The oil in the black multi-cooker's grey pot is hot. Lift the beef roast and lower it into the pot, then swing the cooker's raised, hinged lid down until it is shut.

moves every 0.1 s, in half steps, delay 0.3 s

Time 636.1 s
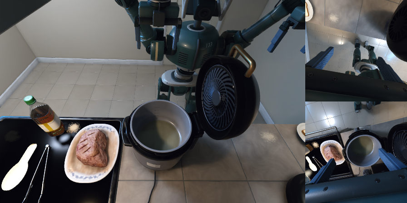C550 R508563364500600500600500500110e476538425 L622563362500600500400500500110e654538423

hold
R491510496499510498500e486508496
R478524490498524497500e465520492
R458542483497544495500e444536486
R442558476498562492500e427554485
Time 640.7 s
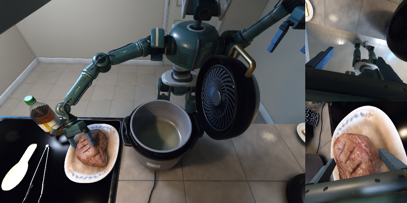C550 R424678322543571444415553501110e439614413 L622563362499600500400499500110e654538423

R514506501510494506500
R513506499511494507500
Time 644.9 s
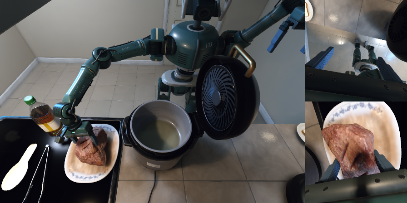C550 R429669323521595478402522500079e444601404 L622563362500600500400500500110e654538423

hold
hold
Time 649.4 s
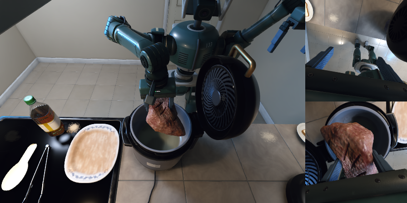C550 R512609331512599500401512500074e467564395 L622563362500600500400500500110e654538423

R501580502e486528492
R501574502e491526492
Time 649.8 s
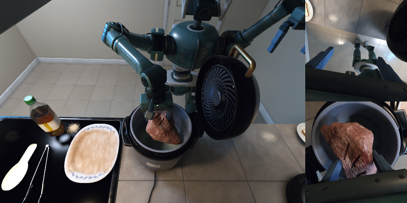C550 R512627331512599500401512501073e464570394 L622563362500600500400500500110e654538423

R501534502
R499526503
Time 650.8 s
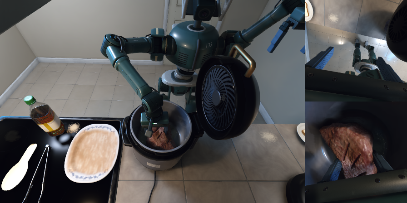C550 R512652330513599500401513501073e462580390 L622563362500600500400500500110e654538423

hold
hold
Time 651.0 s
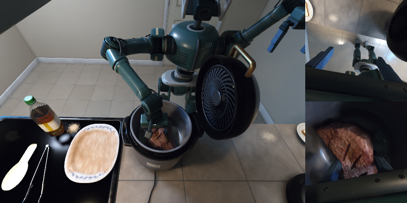C550 R511653330514599500401514501074e462581390 L622563362500600500400500500110e654538423

R502512503500498504537
hold
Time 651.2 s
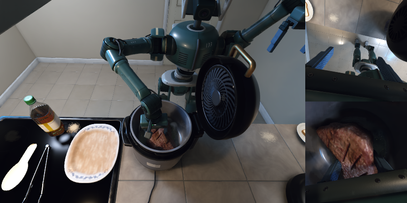C550 R511654330514599500401514501074e462582390 L622563363500600500400500500110e654538423

hold
R501506502501500502500
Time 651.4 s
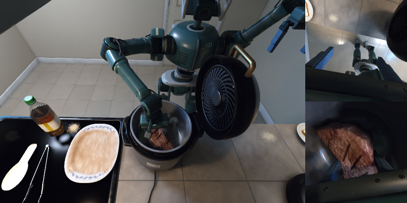C550 R511654330514599500401514501074e462582390 L622563362500600500400500500110e654538423

hold
hold
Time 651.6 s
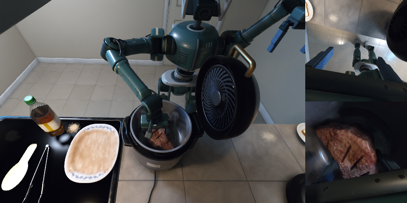C550 R512654331513599499401513500102e462582390 L622563363500600500400500500110e654538423

R500486500
R500462500
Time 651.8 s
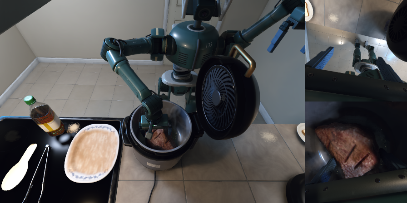C550 R512655331513599500401513500110e462582390 L622563362499600500400499500110e654538423

R500428500
R500400500
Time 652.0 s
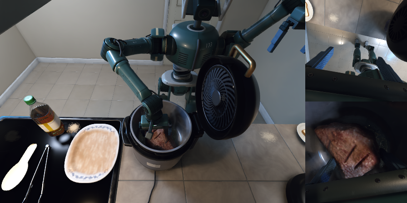C550 R512655331512599500401512500110e462581390 L622563362500600500400500500110e654538423

R500382500498500501500
R502372499491500501500
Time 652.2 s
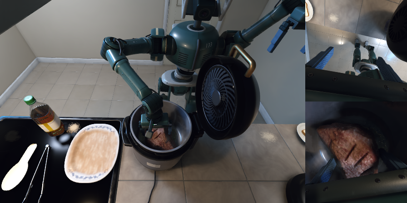C550 R512650331512599500401512500110e462579391 L622563362500600500400500500110e654538423

R505366501481502499500e501446534
R513364506471502498500e495444544
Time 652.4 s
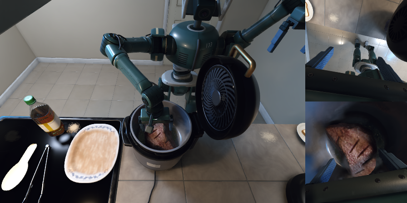C550 R512637331512599499401512500110e462574393 L622563362499600500400499500110e654538423

R522370515465500499500e493450548
R532372523463502500500e495452551
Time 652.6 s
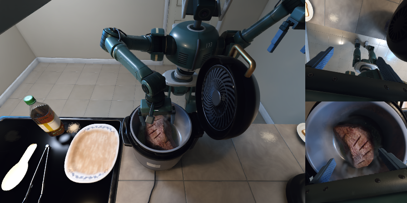C550 R512623330512599494401512500110e462568397 L622563362500600500400500500110e654538423

R539376531463502500500e498454549
R544378537462502499500e505456548
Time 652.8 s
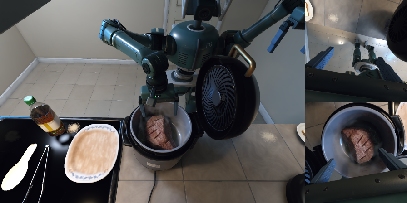C550 R514608332513598482401513499110e461563402 L622563362500600500400500500110e654538423

R545378539462502499500e511456547
R544378540463500500500e517456546
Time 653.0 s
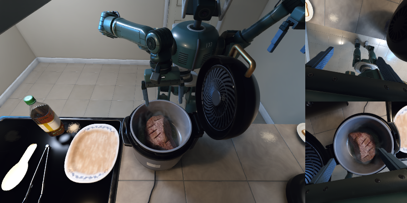C550 R517594335512594468401512498110e461558408 L622563362500600500400500500110e654538423

R548378539463500500500e524460537
R554380538463502500500e528468521
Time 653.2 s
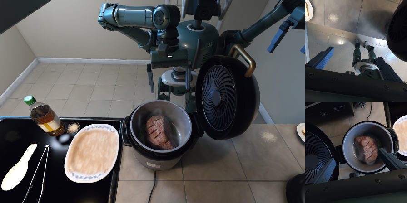C550 R522580339513588455401512497110e462553413 L622563362499600500400499500110e654538423

R567388533463502500500e539472500
R587406526463502500500e554472485
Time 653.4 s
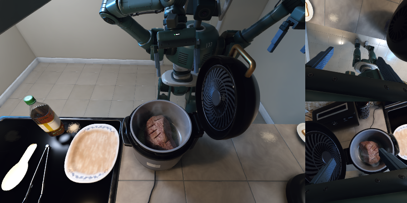C550 R527567343512581443401512495110e465548417 L622563362499600500400499500110e654538423

R605428518463502500500e568468486
R614452510466502501500e580468486
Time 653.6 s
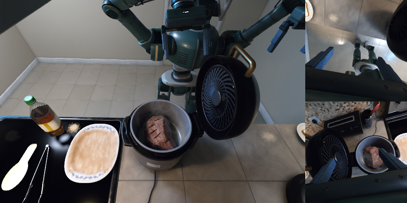C550 R534554348512572432401511494110e469545418 L622563363500600500400500500110e654538423

R604470505475502501500e577478481
R579484501
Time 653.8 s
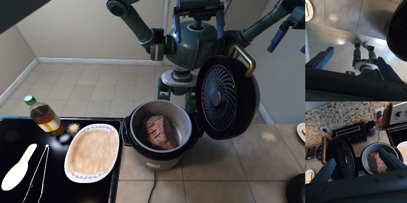C550 R544544351511562422401510494110e476542416 L622563362500600500400500500110e654538423

R547494501497500499500
R519498501
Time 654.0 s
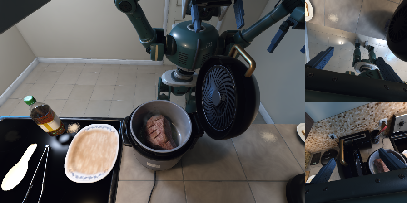C550 R556539352510552415401509493110e485539415 L622563363500600500400500500110e654538423

hold
hold
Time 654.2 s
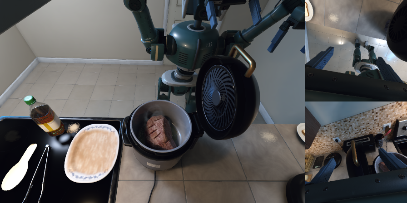C550 R564538352510550414401508494110e490538414 L622563362499600500400499500110e654538423

hold
hold
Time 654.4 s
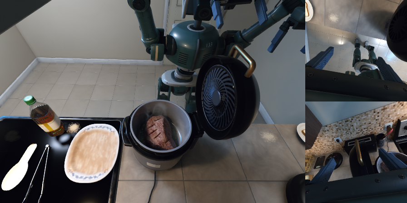C550 R565538352510550414401509494110e491537414 L622563362500600500400500500110e654538423

hold
R499502498
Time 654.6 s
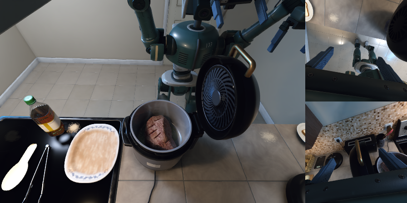C550 R565538352510550414401509494110e491537414 L622563362500600500400500500110e654538423

R498502497
hold
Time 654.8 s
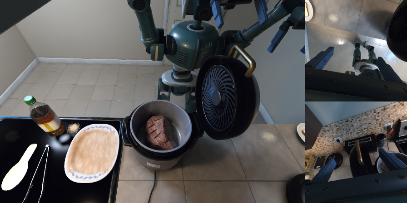C550 R565538352510550414401509493110e491537414 L622563362499600500400499500110e654538423

hold
hold
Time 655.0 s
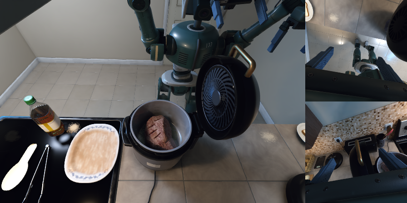C550 R565538352510550414401509493110e491538414 L622563362499600500400499500110e654538423

hold
hold
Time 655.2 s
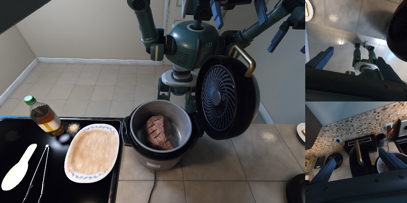C550 R565538351510550414401509493110e491538414 L622563362499600500400499500110e654538423

hold
hold
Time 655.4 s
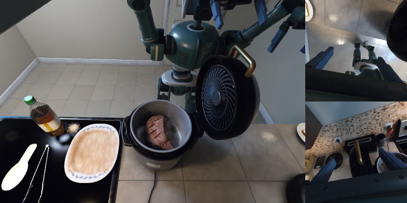C550 R565538352510550414401509493110e491538414 L622563362499600500400499500110e654538423

hold
R501514478500500500460
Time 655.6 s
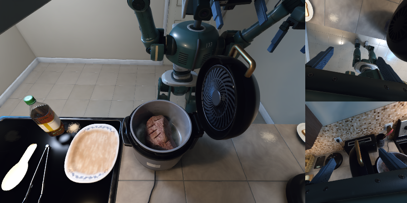C550 R565538351510550414401509493110e491538414 L622563362499600500400499500110e654538423

R504528454500500500460
R505538437500500500460
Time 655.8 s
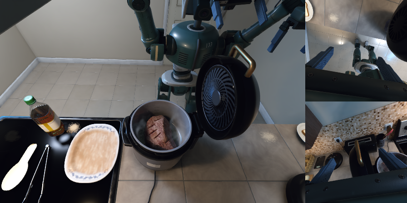C550 R565538352510550414401509493110e491538414 L622563362499600500400499500110e654538423

R505538433500500500460
R504534440500500500460
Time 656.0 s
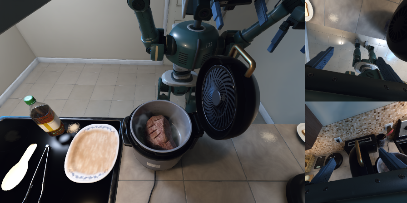C550 R565540348510550414401509494103e491539411 L622563363499600500400499500110e654538423

R505528449500500500465
R504524459
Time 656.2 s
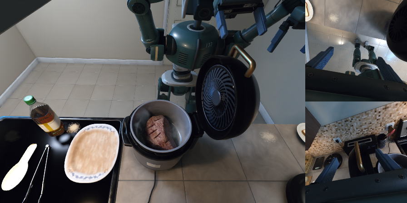C550 R566545341510550414401509494085e492541407 L622563362500600500400500500110e654538423

R504520467
R502510483
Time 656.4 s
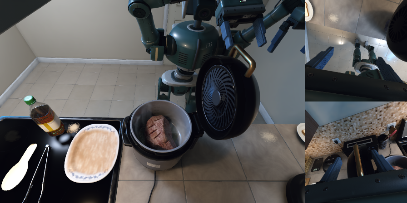C550 R566548335510550414401509494067e493543404 L622563362500600500400500500110e654538423

hold
R500500500
